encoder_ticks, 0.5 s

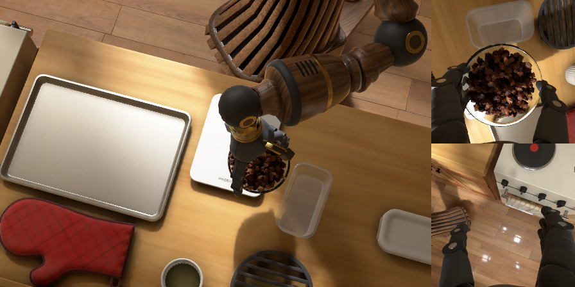R joints 45 13 71 36 -107 25, 693 -253 205, 15 41 -90, 94 -35 0, 126, tips 0 -75 145, 23 74 147, 0 74 147, -23 74 147. L joints 4 56 99 -137 106 30, 439 569 134, -8 24 -97, 91 42 3, 126, tips 0 72 145, 23 -67 147, 0 -74 146, -23 -60 147. Torso joints 916. Camera 683 843 1424, -14 -26 -96, -87 49 -1
2559,2195,2852,2459,832,2336,126,0,-75,145,23,74,147,0,74,147,-23,74,147,2098,2681,3178,488,3252,2388,126,0,72,145,23,-67,147,0,-74,146,-23,-60,147,916

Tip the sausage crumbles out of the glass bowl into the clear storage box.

2559,2195,2852,2460,832,2336,126,0,-75,145,23,74,147,0,74,147,-23,74,147,2082,2757,3088,655,3163,2539,113,0,41,151,23,-48,150,0,-59,150,-23,-39,149,917
